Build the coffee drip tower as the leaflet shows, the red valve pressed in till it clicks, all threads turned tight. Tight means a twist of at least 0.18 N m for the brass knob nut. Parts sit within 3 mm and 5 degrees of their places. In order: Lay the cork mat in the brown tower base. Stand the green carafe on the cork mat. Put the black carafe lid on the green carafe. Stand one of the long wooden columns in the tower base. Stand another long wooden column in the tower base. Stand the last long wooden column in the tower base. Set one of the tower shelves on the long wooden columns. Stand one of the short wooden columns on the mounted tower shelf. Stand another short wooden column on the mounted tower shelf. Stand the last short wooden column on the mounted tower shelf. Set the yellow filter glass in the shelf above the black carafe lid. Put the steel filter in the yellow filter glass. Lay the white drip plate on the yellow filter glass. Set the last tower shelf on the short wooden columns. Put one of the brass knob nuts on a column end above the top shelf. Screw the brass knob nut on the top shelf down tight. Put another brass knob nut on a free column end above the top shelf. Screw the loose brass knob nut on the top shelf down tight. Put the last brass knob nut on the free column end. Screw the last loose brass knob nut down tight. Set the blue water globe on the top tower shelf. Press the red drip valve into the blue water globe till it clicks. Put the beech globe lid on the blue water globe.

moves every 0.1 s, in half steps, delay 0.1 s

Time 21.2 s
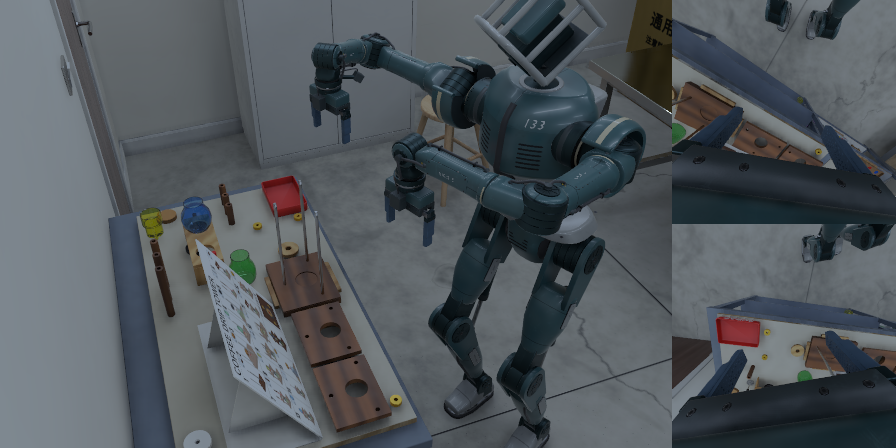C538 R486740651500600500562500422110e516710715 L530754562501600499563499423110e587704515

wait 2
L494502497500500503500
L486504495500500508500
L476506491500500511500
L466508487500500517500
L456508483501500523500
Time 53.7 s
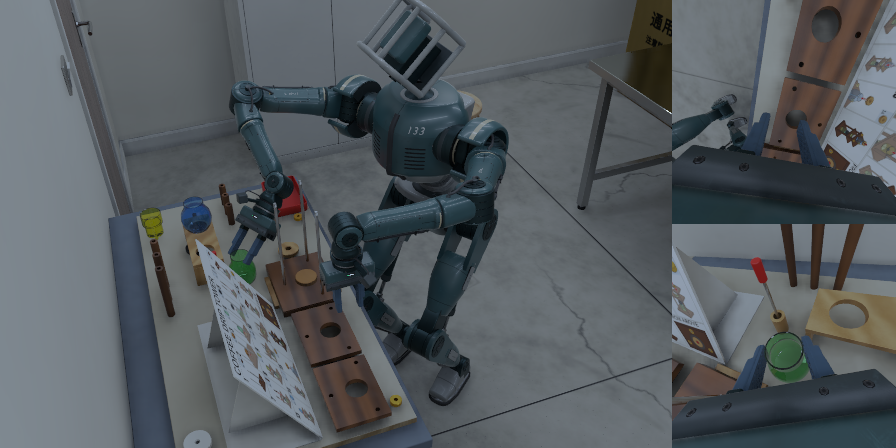C538 R423796592449565443426501567049e426730688 L495781530501600500405501467039e564730557

R500468500
R500482500
R500494500
hold
hold
R509488508
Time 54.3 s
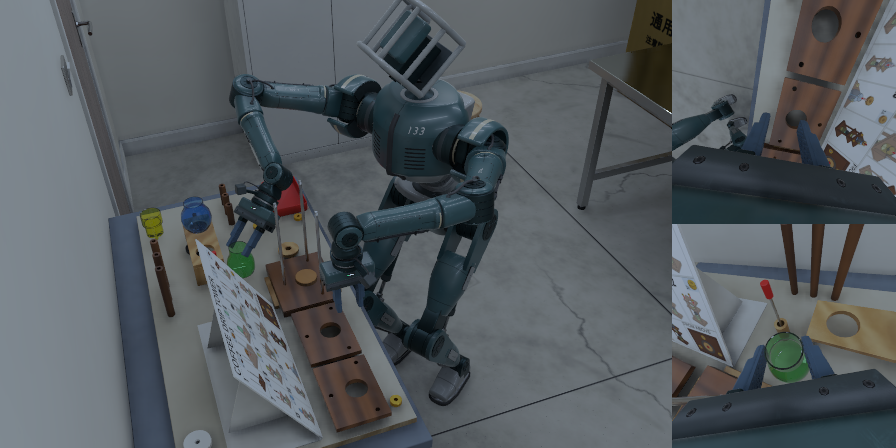C538 R422789592449564443426501567049e426726690 L495781530501600500405501467039e564730557

R520476519
R541474536
R559480551e503480523
R568486556500506500500e507480507
R574490556500512500500e507482493
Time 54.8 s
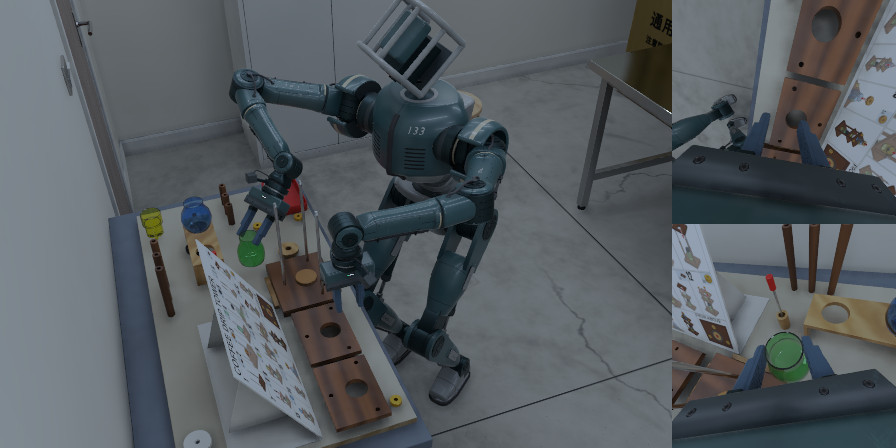C538 R431784600449564443426502567049e426723694 L495781530501600500405501467039e564730557

R576494553500516500500e513480471
R578498549503520500500
R580498543503524500500
R584500536500526500500
R588502526500526500500e551488394
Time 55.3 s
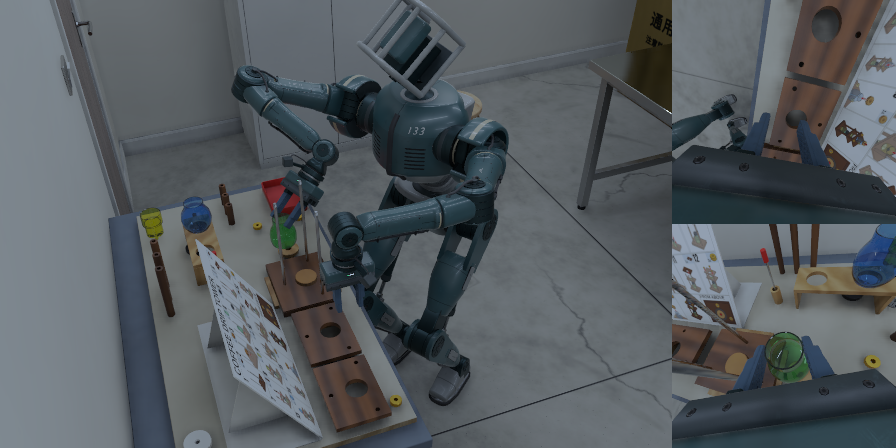C538 R452782614441565452438501578049e431718685 L495781530501600500405501467039e564730557

R588500512500526500500e572476389
R582500489500526500500e589464397
R570500470500524500500e594464416
R557500449500520500500e582484431
R544500434500518500500e574492443
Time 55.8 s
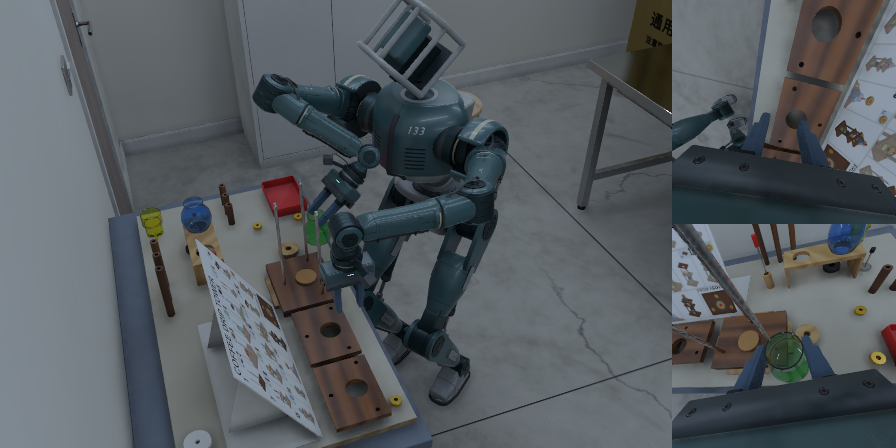C538 R474782614431564468458501591049e451711658 L495781530501600500405501467039e564730557

R528502421499514499500e567492456
R513500416499508499500e549504466
R491500428500504500500e519514480
R469500443e498514493
R445500456e480508506
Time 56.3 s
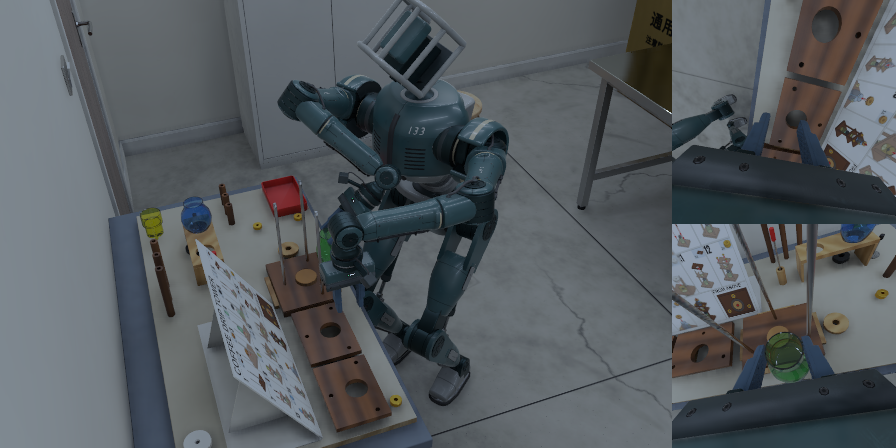C538 R480783594427565476470501595049e466711646 L495781530501600500406501467039e564730557

R434502465
R441504475
R456502483
R476500491
hold
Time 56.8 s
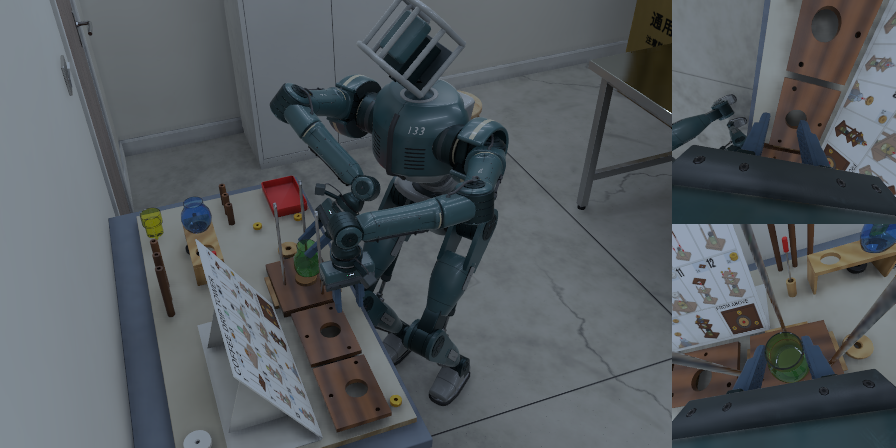C538 R465783585428565476469501595049e460714648 L495781530501600500405501467039e564730557

hold
hold
hold
R500508500
R500518500
R500518500
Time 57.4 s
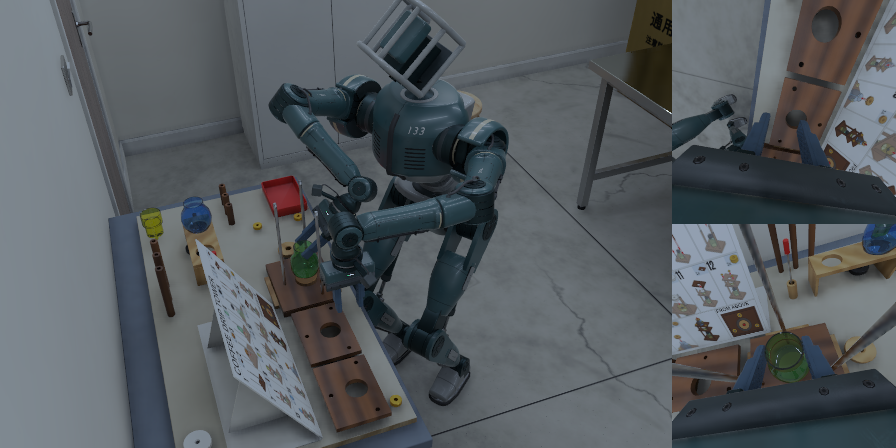C538 R464783585427564476469501595049e460714648 L495781530501600500406501467039e564730557

R500512500
R500508500
R500508500
hold
hold
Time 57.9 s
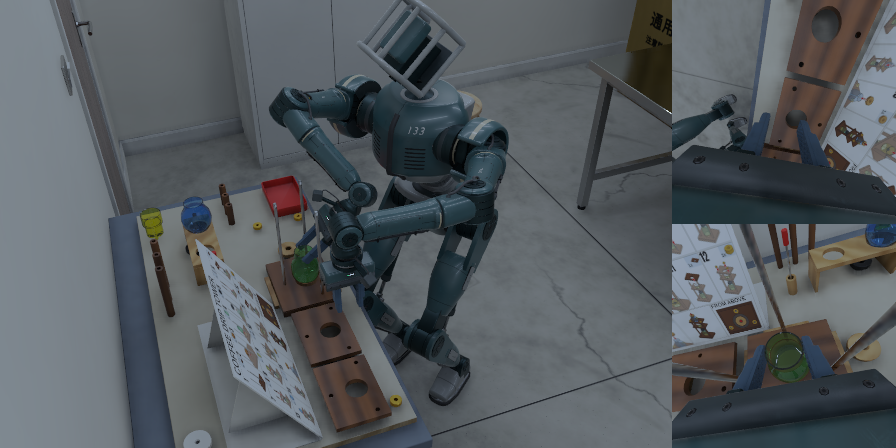C538 R464788585427564476469501595049e460716647 L495781530501600500405501467039e564730557

hold
R500500500500500500512
hold
hold
hold
R509492503
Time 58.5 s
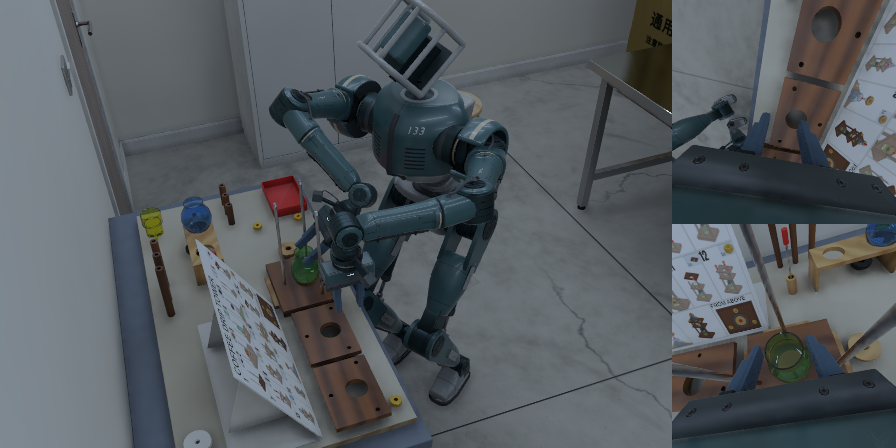C538 R464788585427564476469501595061e460716647 L495781530501600500405501467039e564730557

R524480509
R537476516
R543480522
R542498534500500500503
R539524548
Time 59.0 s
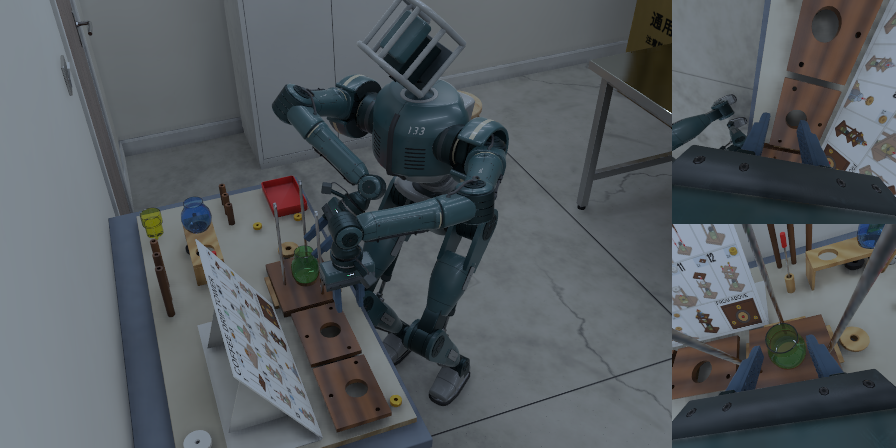C538 R470784587427564476469501595061e462713647 L495781530501600500405501467039e564730557

R529536569e504500498
R515532589
R498520592
R481512578
R459512563
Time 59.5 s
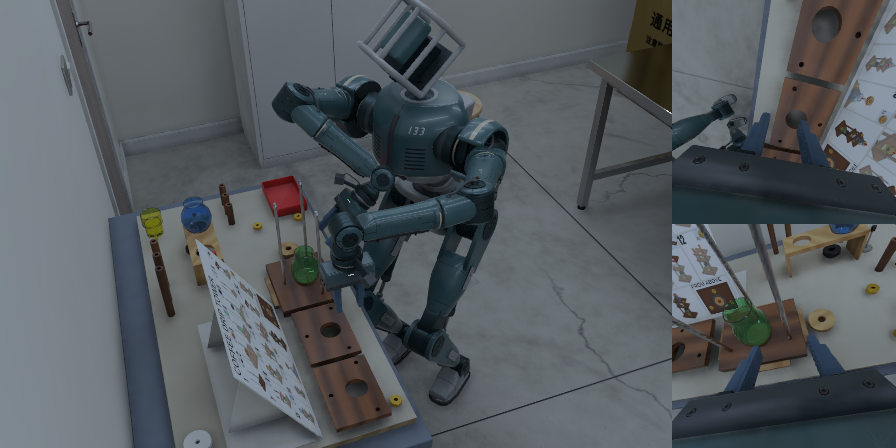C538 R478790605428564475469501595064e461712648 L495781530501600500405501467039e564730557

R435516551
R415518543500502503500
R403518535497504509500e455496548
R395516527496506513500e457504545
R393516520496508516500e445528547
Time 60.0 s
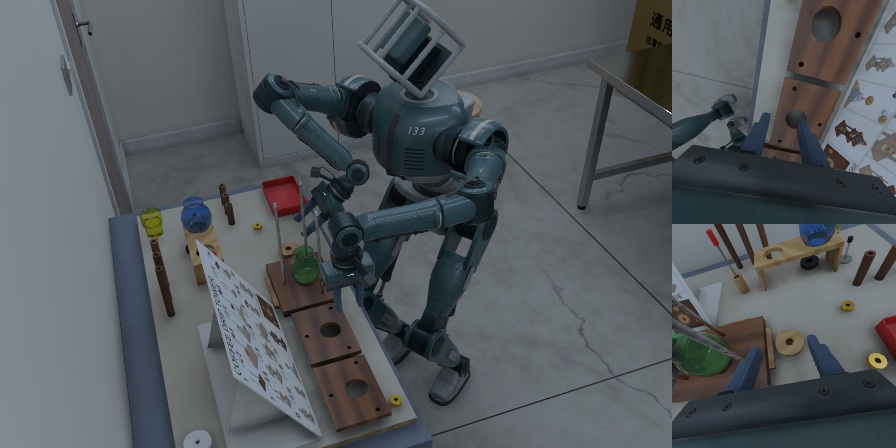C538 R461794621426563476470501595064e448711660 L495781530501600500405501467039e564730557

R390516517496508518500e439546550
R390516517496508518500e445548552
R389516516496510518500e450550555
R390516514496508518500e455554556
R397516513496506518500e464546549
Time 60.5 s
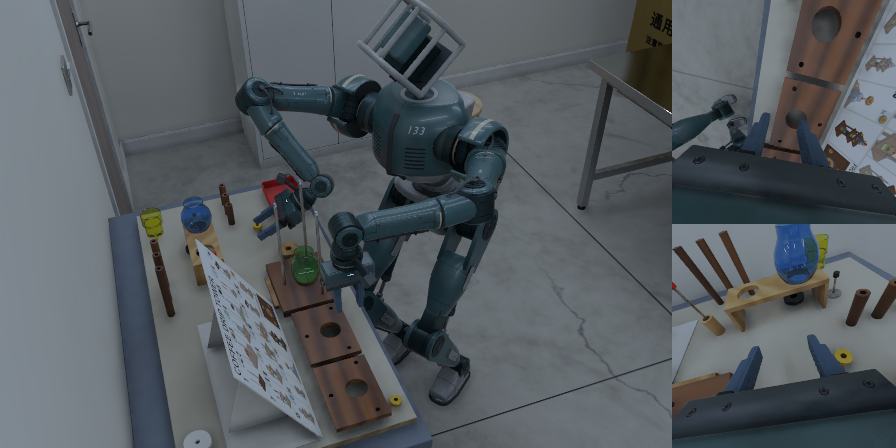C538 R432799626416550479476501597064e433722674 L495781530501600500405501467039e564730557

R403516510496506516500e471542545
R418518502497504509500e478540540
R433522495e484532532
R446520490e488530524
R453518488e491528519
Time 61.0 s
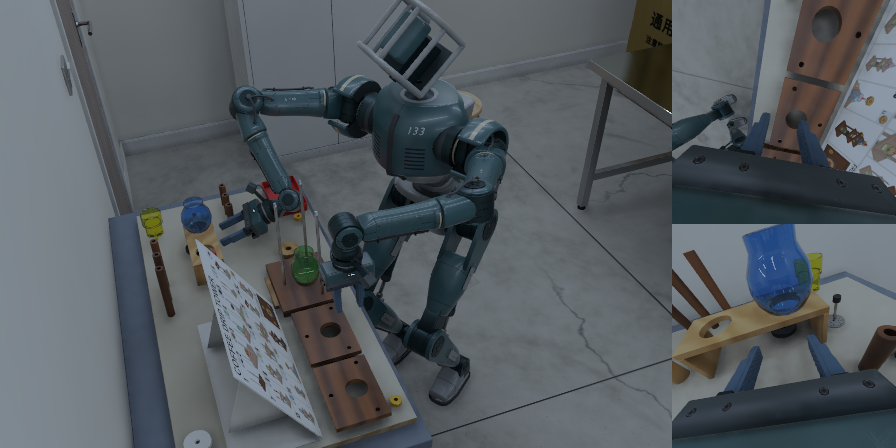C538 R404804628409539483482501598064e425733686 L495781530501600500406501467039e564730557

R467514494
R486506498
hold
hold
hold
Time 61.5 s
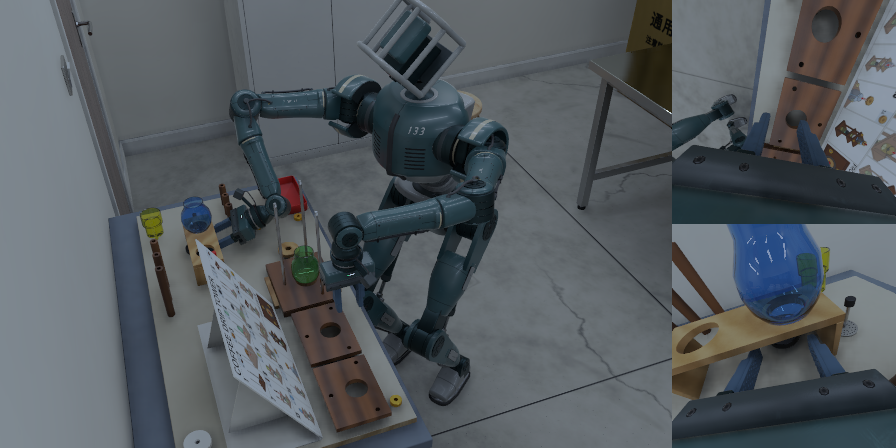C538 R397807627409539483481501598064e424737689 L495781530501600500405501467039e564730557

R482504496
R463508492
R459512491
R466512492
R477510495
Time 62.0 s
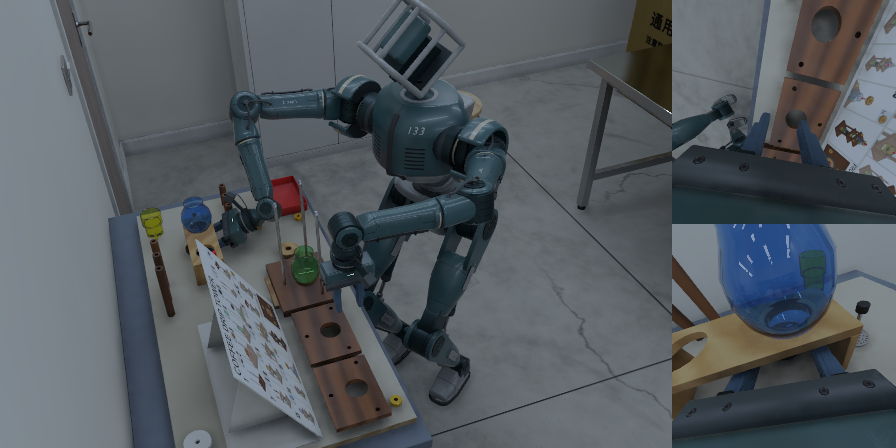C538 R391809625409539483482501598064e424738689 L495781530501600500405501467039e564730557

R489506497
R496502499
hold
hold
R500500500500500500486
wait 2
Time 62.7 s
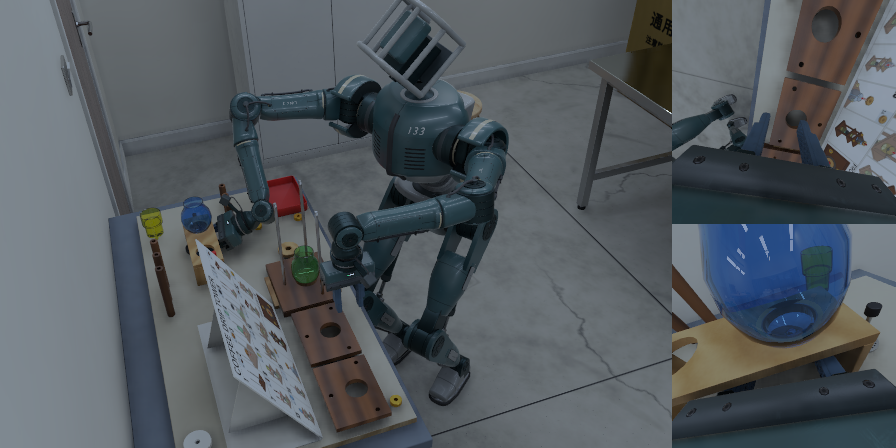C538 R387811625409539483481501598064e424739689 L495781530501600500405501467039e564730557

hold
hold
hold
R513496504
R527494506
R538492509e503492494
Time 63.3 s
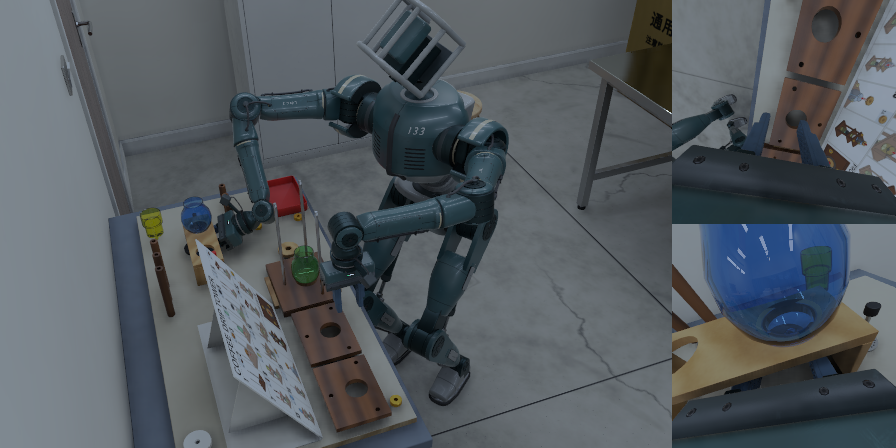C538 R388810625409539483481501598052e424739689 L495781530501600500405501467039e564730557

R544492509e504490490
R548490510
R548486510
R550478509
R551474507
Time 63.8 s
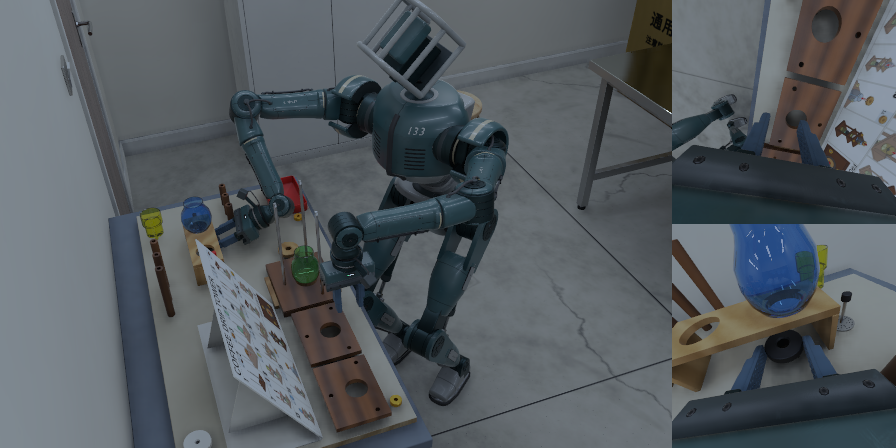C538 R400807627409539482481501598052e424737688 L495781530501600500405501467039e564730557

R547474509
R537478508
R521486504
hold
hold
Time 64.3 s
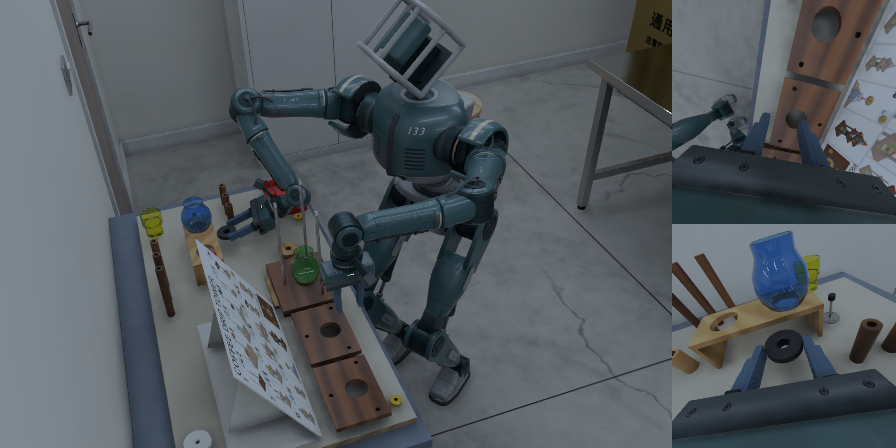C538 R411801629409539482481501598052e425735687 L495781530501600500405501467039e564730557

R500500500
R501502499
R507518498
R510534498
R508538500e505518474
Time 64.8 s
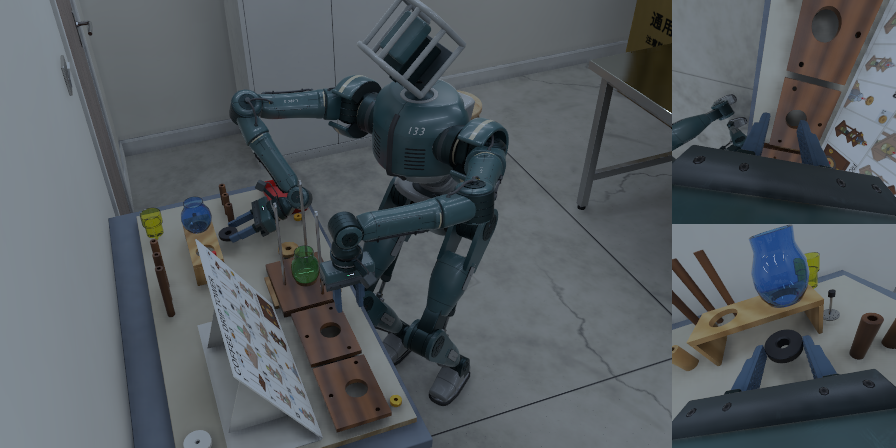C538 R412804629409539482481501598052e425736686 L495781530501600500405501467039e564730557

R506534500e505516477
R504524498e501518490
R500514500e501514496
R500506500
R500502500
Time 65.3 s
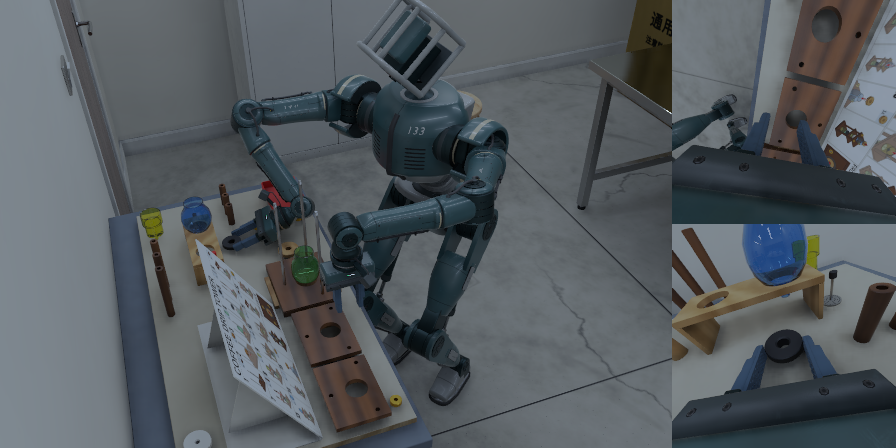C538 R413811629409538483482501598052e426741682 L495781530501600500406501467039e564730557

hold
hold
R500500500500500500518
hold
hold
hold
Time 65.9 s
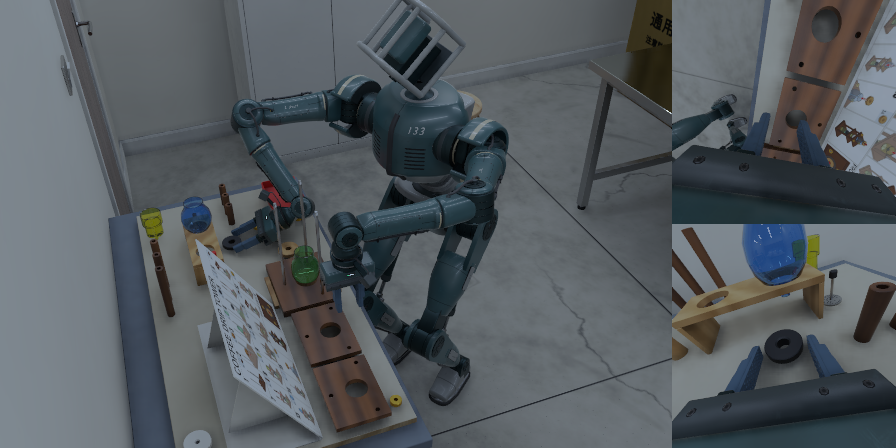C538 R413811629409538483481501598062e426741682 L495781530501600500406501467039e564730557

hold
hold
R504498501
R514494502
R516490501500502494500
R511486500502506486500
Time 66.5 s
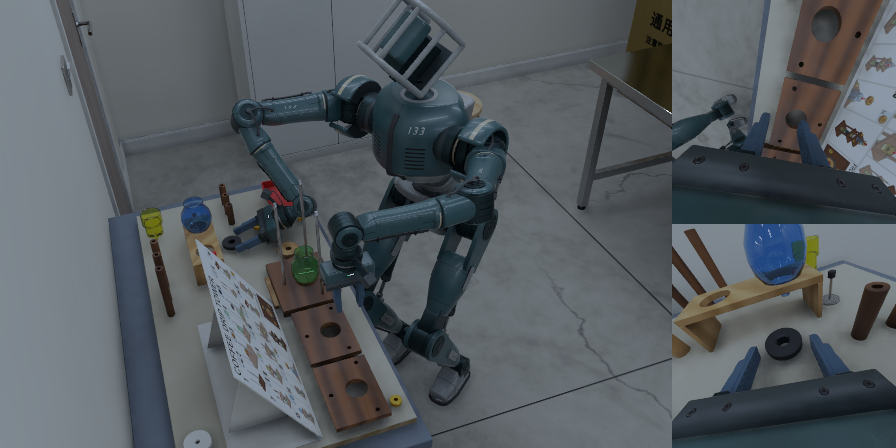C538 R415810629410539483482501598070e426741682 L495781530501600500405501467039e564730557

R507484498504510479500
R508482500504512473500
R510482501503512470500
R511482500504510473500
R506488500502508480500
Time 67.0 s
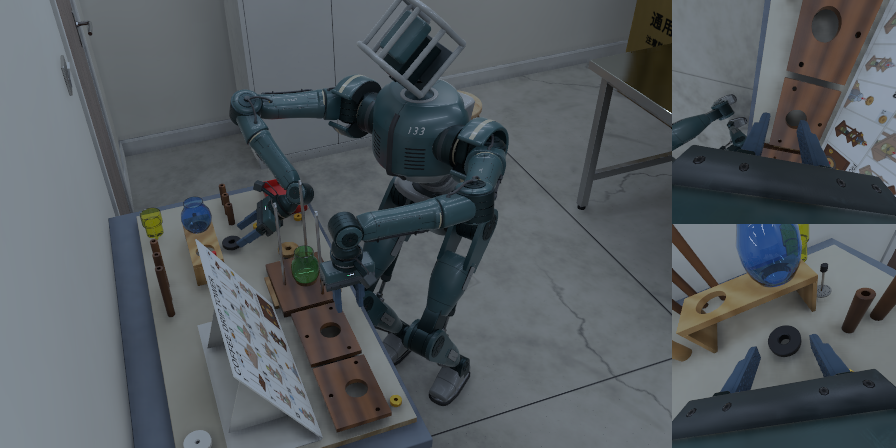C538 R418805629420559493491501600070e425736687 L495781530501600500405501467039e564730557

R497498500500504489500
R493504499
hold
hold
hold
R486512500
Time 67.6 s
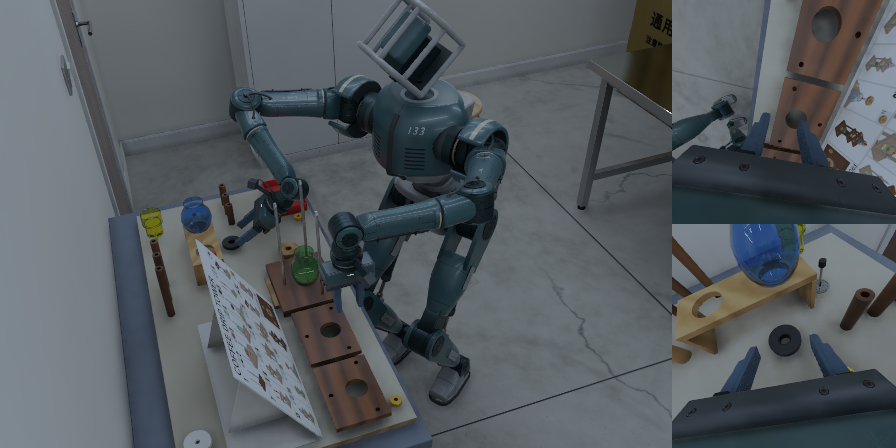C538 R418805629424565495494501600070e424735689 L495781530501600500405501467039e564730557

R472524498501502499500
R469526498e499506501
R474520498
R483512498
R490508502
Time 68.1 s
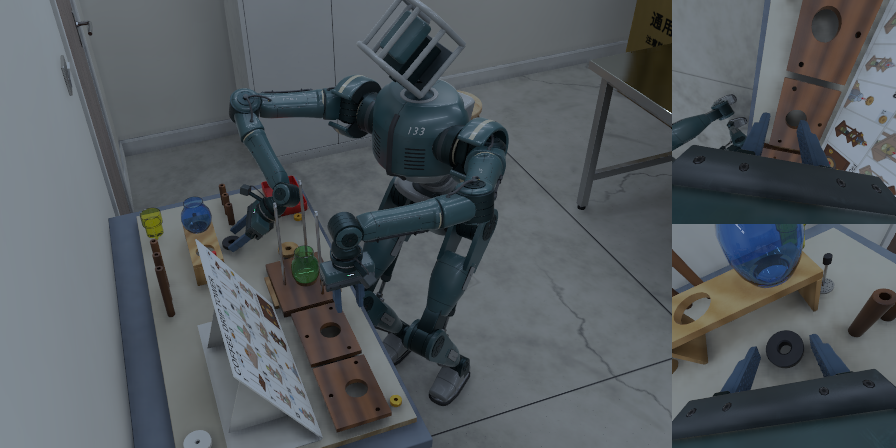C538 R412809628424565496495500600070e424737690 L495781530501600500405501467039e564730557

R496504502
hold
hold
R500500500500500500480
hold
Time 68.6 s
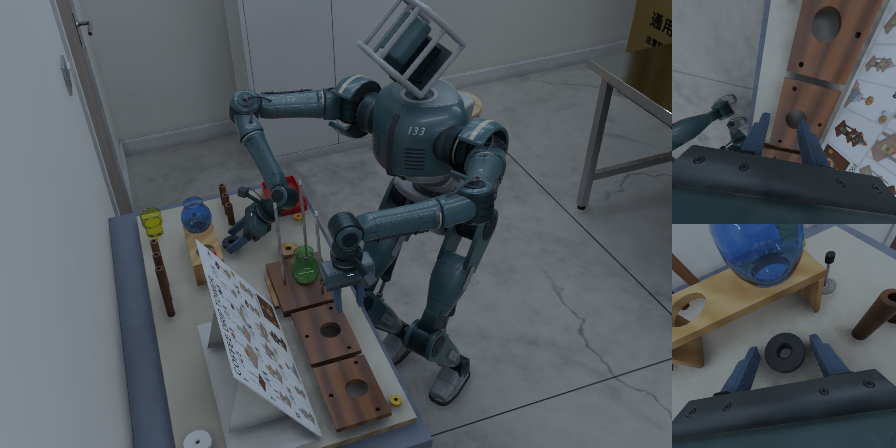C538 R410811629424565496495500600070e424738690 L495781530501600500406501467039e564730557

hold
hold
hold
hold
R500486500
R500472500
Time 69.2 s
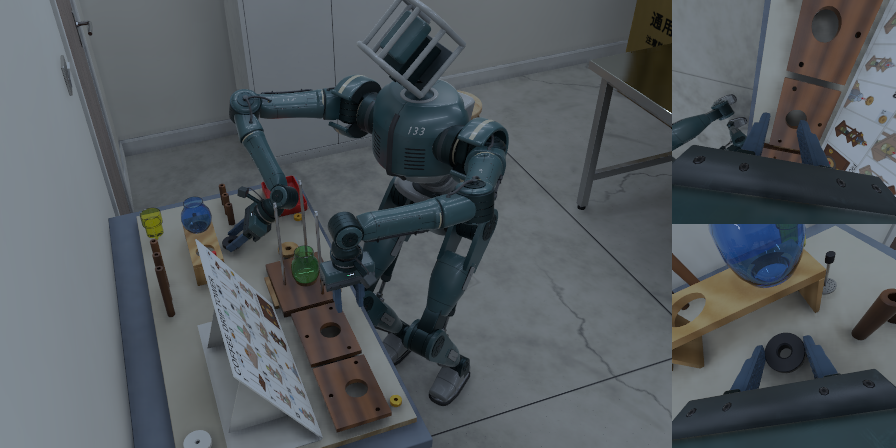C538 R410811629424565496495500600053e424738690 L495781530501600500405501467039e564730557

R500466500
R500470500
R500482500
hold
hold
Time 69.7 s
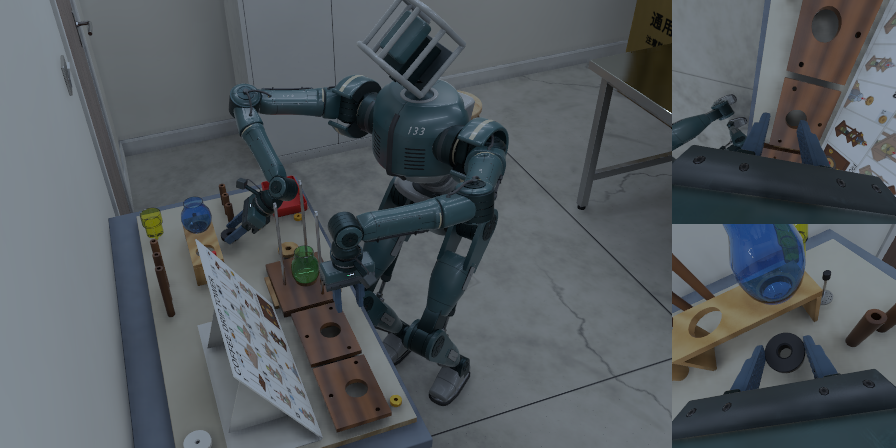C538 R410804629424565496495501600053e424734692 L495781530501600500405501467039e564730557

hold
R507492501
R518484501
R545486502499498501500
R575496502500494500500e509494467
R593500503501492501500e510492457
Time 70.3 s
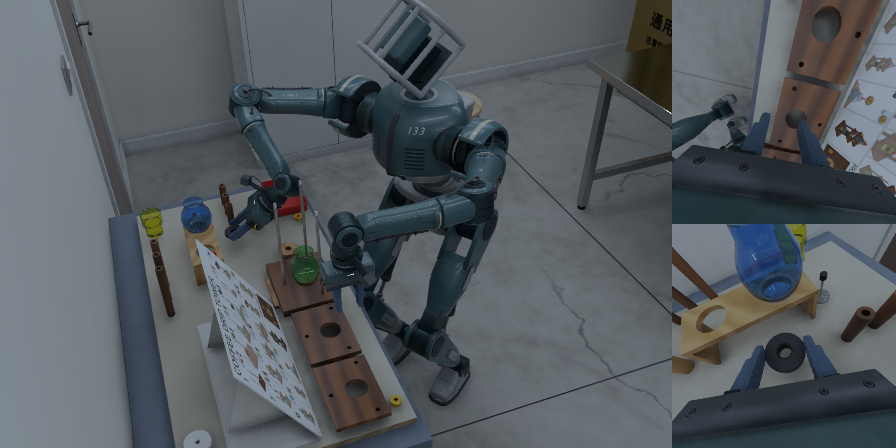C538 R415801629424565495494501600053e424733691 L495781530501600500405501467039e564730557

R602500503501490501500e514500447
R606500502500488500500e520506439
R606498496500488500500e528502427
R606494487501488499500e542484415
R601486478501488499500e557464411
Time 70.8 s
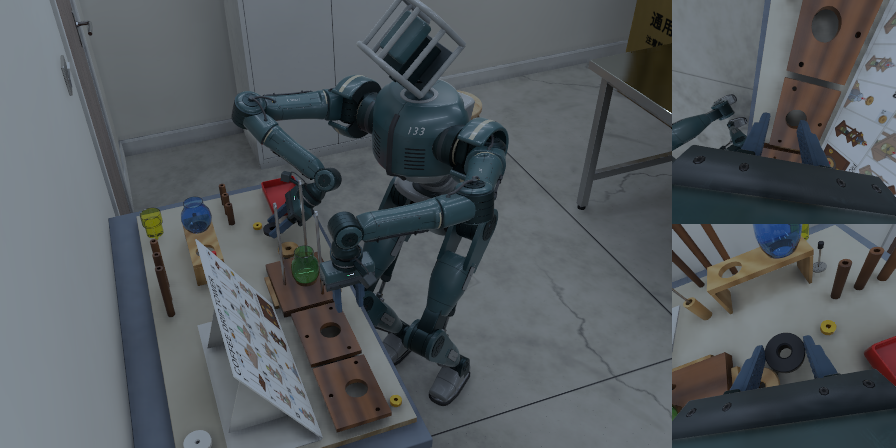C538 R443801629424564487484501599053e429733675 L495781530501600500405501467039e564730557

R595476466500488500500e574442413
R585470457500490500500e577438427
R575462444500490500500e578440444
R569456433501490499500e572444459
R557452425501492499500e570446473
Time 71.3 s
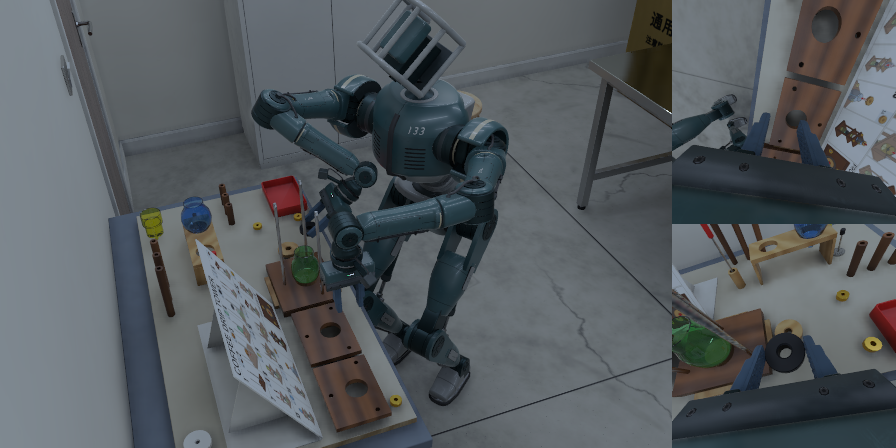C538 R466795621426564480475500597053e449719654 L495780530501600500406501467039e564730557

R545448421499494499500e559458482
R529446420e541476486
R512450420
R485460428
R460472440
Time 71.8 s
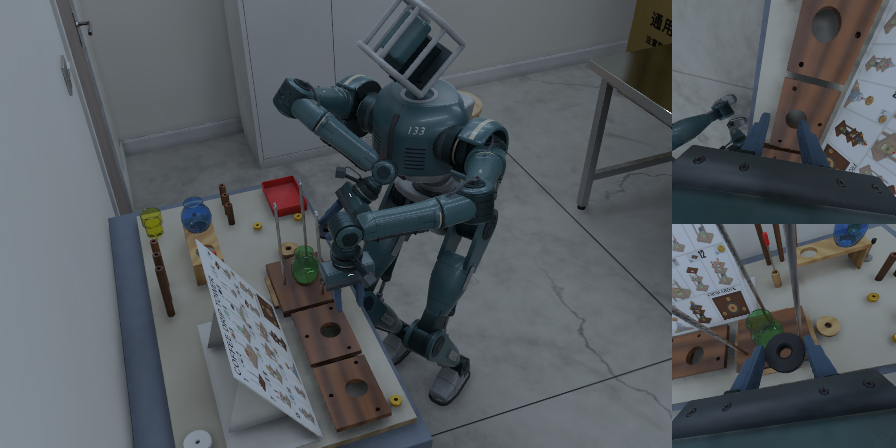C538 R479780597428565477470500595053e463710648 L495780530501600500405501467039e564730557

R436484448
R428496457
R445510470
R473520485
R489514495
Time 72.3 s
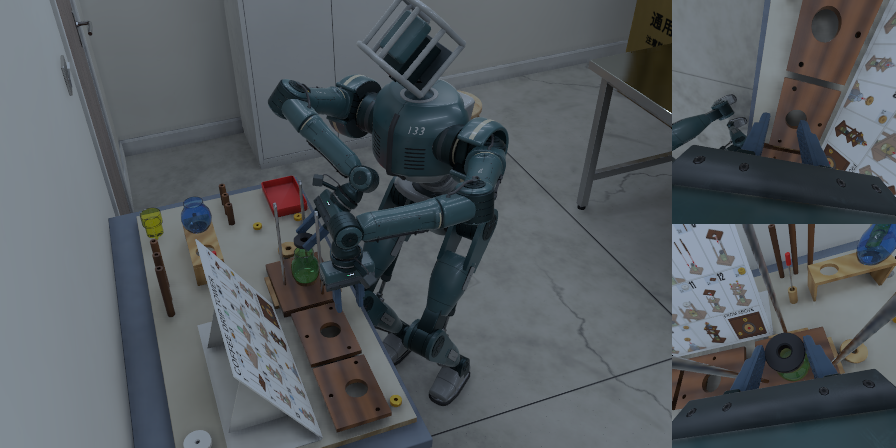C538 R465777584428565476469500595053e459712650 L494781530501600500405501467039e564730557

hold
hold
hold
R504508504
R509514508
